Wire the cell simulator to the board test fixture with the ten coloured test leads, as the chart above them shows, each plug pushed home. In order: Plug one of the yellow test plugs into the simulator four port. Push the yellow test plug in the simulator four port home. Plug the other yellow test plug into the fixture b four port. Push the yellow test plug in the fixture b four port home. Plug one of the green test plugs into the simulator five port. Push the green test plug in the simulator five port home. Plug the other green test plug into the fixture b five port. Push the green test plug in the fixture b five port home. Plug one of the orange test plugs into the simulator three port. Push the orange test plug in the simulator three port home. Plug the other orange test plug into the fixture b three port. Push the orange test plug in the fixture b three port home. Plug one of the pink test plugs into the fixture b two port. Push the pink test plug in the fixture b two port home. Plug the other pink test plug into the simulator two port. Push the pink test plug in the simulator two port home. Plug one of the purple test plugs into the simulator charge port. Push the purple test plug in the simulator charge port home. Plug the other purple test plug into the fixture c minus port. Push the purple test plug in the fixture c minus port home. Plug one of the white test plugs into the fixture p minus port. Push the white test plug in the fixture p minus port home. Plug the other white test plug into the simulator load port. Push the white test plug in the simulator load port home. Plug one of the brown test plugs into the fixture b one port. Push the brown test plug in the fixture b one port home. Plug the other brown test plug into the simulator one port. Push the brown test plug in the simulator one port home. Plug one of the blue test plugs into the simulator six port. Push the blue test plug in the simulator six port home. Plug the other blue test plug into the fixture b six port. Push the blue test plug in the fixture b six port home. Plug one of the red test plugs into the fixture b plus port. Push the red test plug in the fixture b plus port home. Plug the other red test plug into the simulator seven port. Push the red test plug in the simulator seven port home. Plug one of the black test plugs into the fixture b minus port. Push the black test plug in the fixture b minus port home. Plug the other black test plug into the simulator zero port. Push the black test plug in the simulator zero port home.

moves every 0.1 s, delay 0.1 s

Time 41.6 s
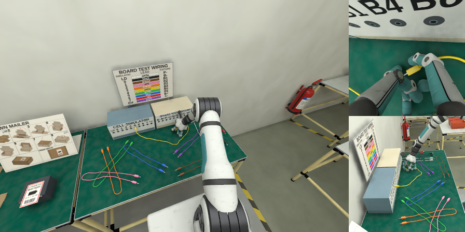C543 R501717443453583530570556455039t500528599i518494646m516522609r484522608l483494646e532590355

R510499491
R511499489i500501500
R512499488
R513499489
R512499490
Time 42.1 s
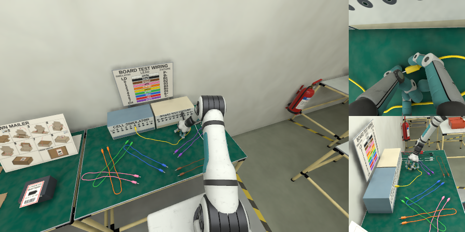C543 R506717439453583530570556455039t500528600i518494646m516522609r484522608l483494646e535588354

R510500490
R508500492
R505499494
R503495497i500503500
R501491498i499504500
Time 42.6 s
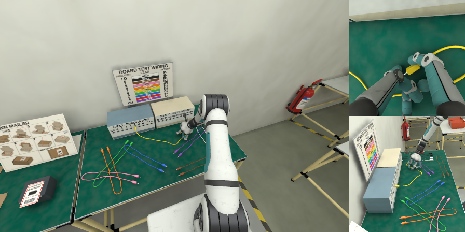C543 R511717435453583530570556455039t500528599i518494647m516522609r484522608l483494646e538585353

R500485499i499502500
R500481499i500499500
R500484499
R500490499
hold
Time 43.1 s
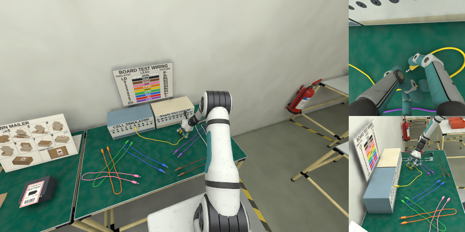C543 R511710435453583530570556455039t500528599i517495647m516522609r484522608l483494646e538580350

hold
R500499499
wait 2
R501497499
R501494499
R500487499
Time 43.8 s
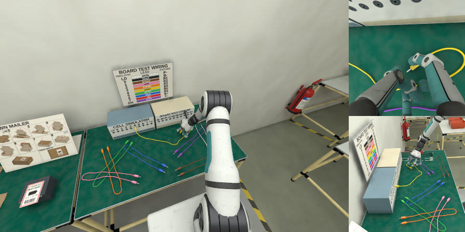C543 R511709435453583530570556455039t500528600i517495647m516522609r484522608l483494646e538579350

R500479499
R500471499
R500467499
R500469499
R500473499
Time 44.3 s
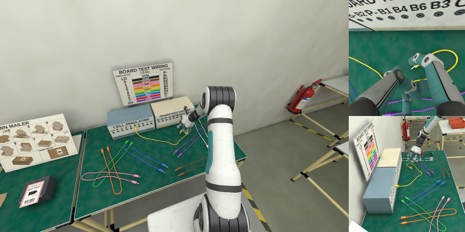C543 R511695435453583530570556455039t500528599i517495647m516522609r484522608l483494646e537570344

R500482500
R500490500
R500496499
hold
R501499499
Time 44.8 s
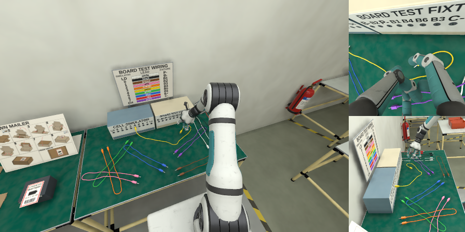C543 R511689435453583530570556455039t500528600i517495647m516522609r484522608l483494646e537567342

hold
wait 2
B500496500
B501485501
B502470503
B502460504
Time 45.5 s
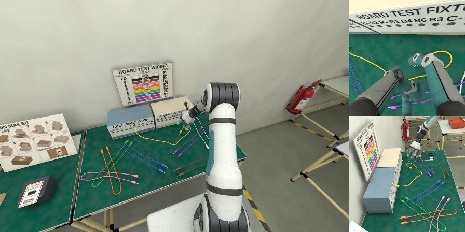C543 R512688435453583530570556456039t500528600i517495647m516522609r484522608l483494646e541567344

B502459503
B502467502
B501483501
hold
hold
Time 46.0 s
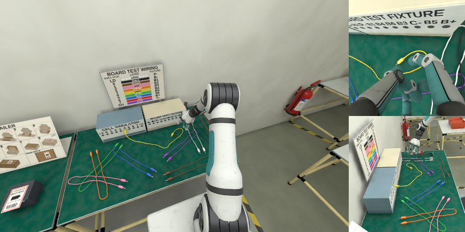C543 R509689435452583530570556455039t500528599i517495647m516522609r484522608l483494646e535567341

hold
hold
hold
hold
hold
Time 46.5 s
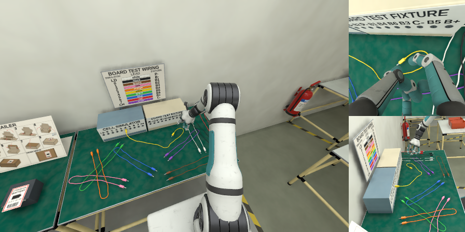C543 R511689435453583530570556455039t500528600i517495647m516522609r484522608l483494646e537567342

hold
R500499499500497500500
R499499499500493499500
R496499500499483498500
R493499499498472496500
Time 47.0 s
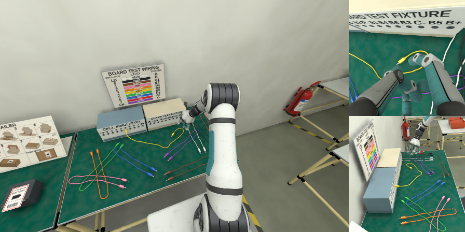C543 R510689435451583526574555461039t500528599i517495647m516522609r484522608l483494646e537569344

R491499500499462495500
R489498500499456494500
R487498499500454493500
R486499498501454494500
R485502498502454494500
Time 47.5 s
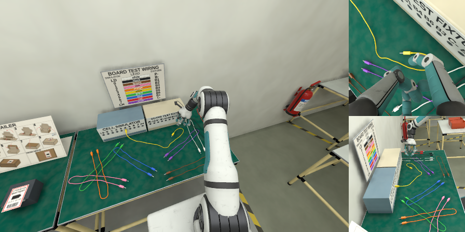C543 R505689434454589491587546517039t500528600i518495647m516522609r484522608l483494646e534582351

R485508498503456495500
R487519497504462496500
R490530497504470497500
R494537498502481498500
R497537498501491499500
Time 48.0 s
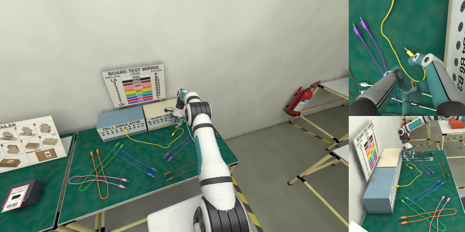C543 R499697433478593470554537576039t500528599i518495647m516522609r484522608l483494646e524600357

R500526499
R500512499
hold
hold
hold
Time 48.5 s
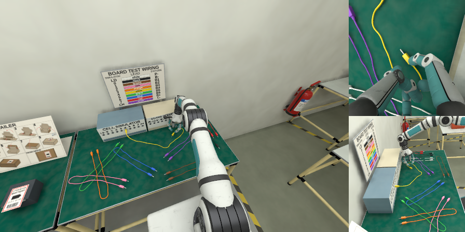C543 R498709432482593469548536580039t500528600i518495647m516522609r484522608l483494646e522609359

R501499499
hold
R502499499
hold
hold
hold
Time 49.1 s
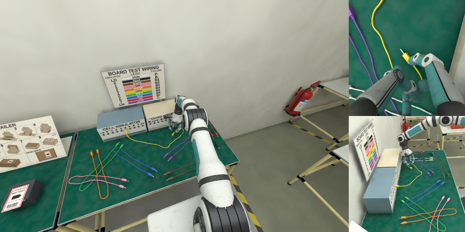C543 R498709432482593469548536580039t500528600i518495647m516522609r484522608l483494646e522609359

R500500499
R500503499500501500500
R499508499500502500500
R499512499500503500500
R499514499
R500513499
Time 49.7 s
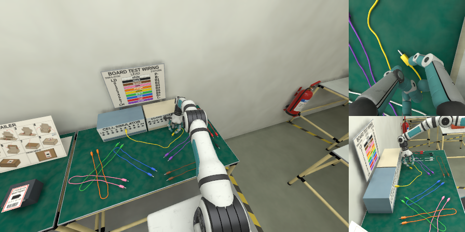C543 R498712433481593470550536579039t500528599i518495647m516522609r484522608l483494646e522612359

R500508499
R501504499
R501501499
hold
hold
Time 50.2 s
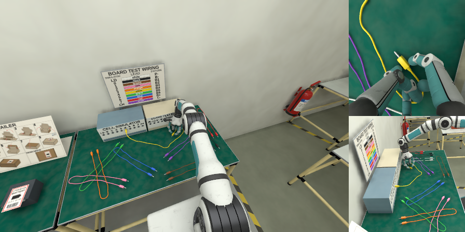C543 R497717432481593470551536578039t500528600i518495647m516522609r484522608l483494646e522615360

hold
Ri491503497l510503496
Ri487504493l513504493
Ri487504493l512504493
Ri487503492l512504492
Ri487501492l512503492
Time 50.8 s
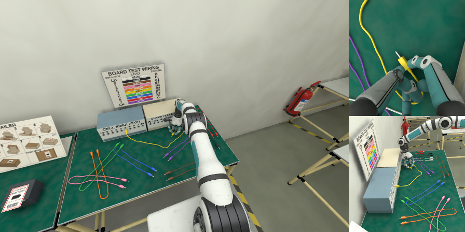C543 R497717432481593470551536578039t500528599i512498644m516522609r484522608l488497644e522615360

Ri487500492
hold
hold
hold
R500496499
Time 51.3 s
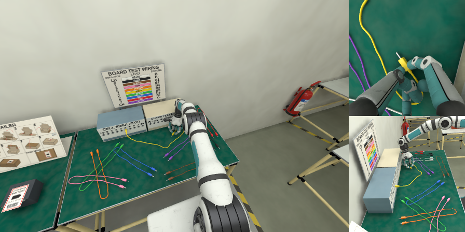C543 R497717432481593470551536578039t500528599i511499643m516522609r484522608l488498643e522615360

R500491499500501500500
R501478499
R501465498500503500500
R501457497500510500500
R500458496499518499500
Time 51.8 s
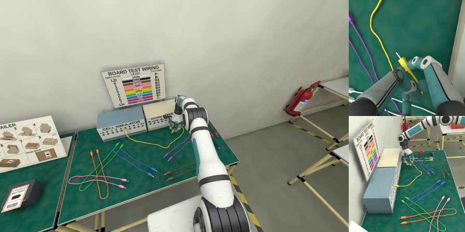C543 R497704432479593472557535574039t500528600i511499643m516522609r484522608l488498643e523602358

R500469494498530498500
R499482492497539498500
R499491491496543498500
R498496491496545499500
R498499490496546499500
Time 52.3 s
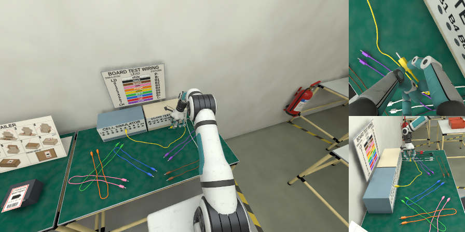C543 R496695429466593486592536517039t500528599i511499643m516522609r484522608l488498643e526583351

R498499490496546500500
R497498491496546501500
R496498491496546501500
R495499490496545502500
R494500491497545502500
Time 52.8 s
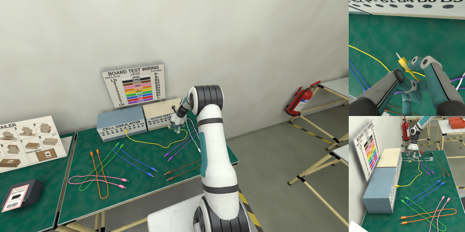C543 R494695426463593508575535444039t500528600i511499643m516522609r484522608l488498643e526571344

R493501496497543503500
R492502503498538503500
R491504511499527502500
R491506518500516501500
R492506520500508501500
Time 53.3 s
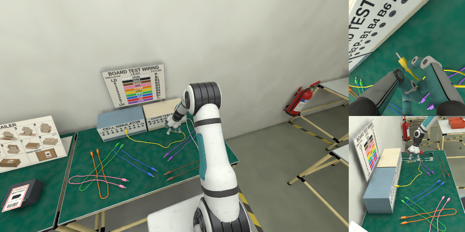C543 R490696428471592527523534409039t500528599i511499643m516522609r484522608l488498643e522566340

R494505518
R497502512
R499500506
hold
hold
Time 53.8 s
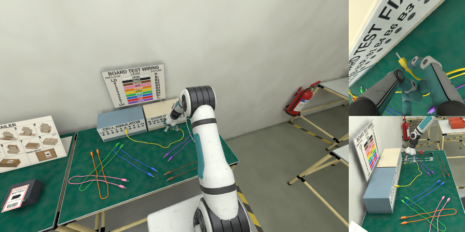C543 R487698435471592528519534408039t500528600i511499643m516522609r484522608l488498643e520572344

hold
R500500500501501500500
R499501502502503500500
R497501505502503501500
R496500509502503501500
R496499512
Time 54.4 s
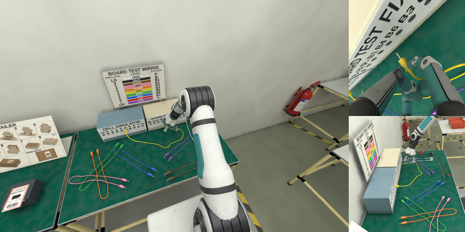C543 R486699438472591531515537408039t500528599i511499643m516522609r484522608l488498643e519573345

R496499513
R497499510
R499499506501500500500
R499498503503501501500
R499498502505501502500
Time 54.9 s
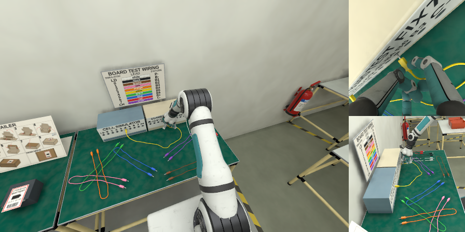C543 R484699443472590533514538409039t500528599i511499643m516522609r484522608l488499643e518576346

R499499503506501502500
R500499503506502502500
R500498504
R500498505
R500498504501500500500
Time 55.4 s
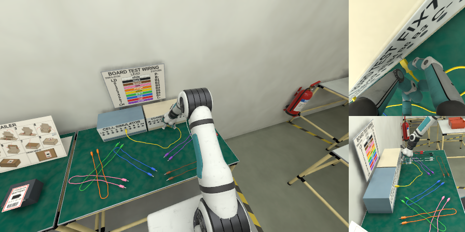C543 R484699445470586541511545411039t500528600i511501642m516522609r484522608l488501642e518575346

R500499502
R500499502
R500501501
R501500500
R501498498
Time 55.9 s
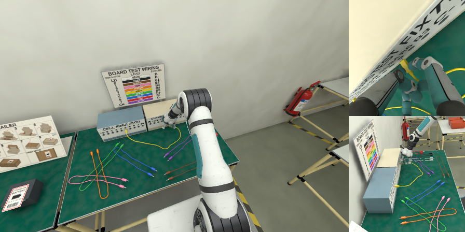C543 R483699445471586541511546412039t500528599i511501642m516522609r484522608l488501642e518576347

hold
hold
hold
Ri506498500l494498500
hold
